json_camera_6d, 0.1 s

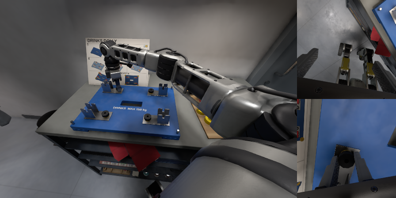R -174 -66 578, 0 75 67, 37 62 -69, 30. L -327 59 161, 0 74 67, 83 -37 42, 110. Base. Head -34 42. Camera 1259, 0 -74 -67
{"right": {"position": [-0.174, -0.066, 0.578], "rotation": [0.930, -0.245, 0.273, 0.366, 0.620, -0.694], "gripper": 0.030}, "left": {"position": [-0.327, 0.059, 0.161], "rotation": [-0.559, -0.554, 0.617, 0.829, -0.374, 0.416], "gripper": 0.110}, "base": [0.000, 0.000, 0.000], "head": [-0.593, 0.731]}

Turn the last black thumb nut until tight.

{"right": {"position": [-0.173, -0.067, 0.577], "rotation": [1.000, 0.000, 0.000, 0.000, 0.666, -0.746], "gripper": 0.045}, "left": {"position": [-0.326, 0.058, 0.160], "rotation": [-0.559, -0.554, 0.617, 0.829, -0.374, 0.416], "gripper": 0.110}, "base": [0.000, 0.000, 0.000], "head": [-0.593, 0.732]}
